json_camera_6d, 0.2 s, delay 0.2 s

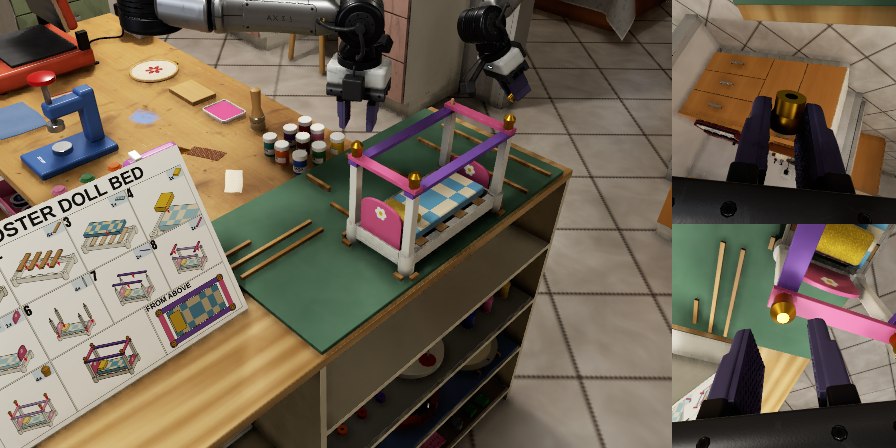R 37 -176 1085, 0 78 63, 96 17 -20, 34. L 391 -289 1401, 56 65 51, -34 -38 86, 21. Base. Camera 817, 1 -78 -63
{"right": {"position": [0.037, -0.176, 1.085], "rotation": [0.263, -0.606, 0.750, 0.965, 0.166, -0.204], "gripper": 0.034}, "left": {"position": [0.391, -0.289, 1.401], "rotation": [-0.755, 0.656, -0.004, -0.337, -0.383, 0.860], "gripper": 0.021}, "base": [0.000, 0.000, 0.000]}

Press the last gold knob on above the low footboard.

{"right": {"position": [0.037, -0.176, 1.084], "rotation": [0.263, -0.606, 0.751, 0.965, 0.166, -0.205], "gripper": 0.034}, "left": {"position": [0.337, -0.291, 1.345], "rotation": [-0.621, 0.747, 0.239, -0.177, -0.430, 0.886], "gripper": 0.000}, "base": [0.000, 0.000, 0.000]}
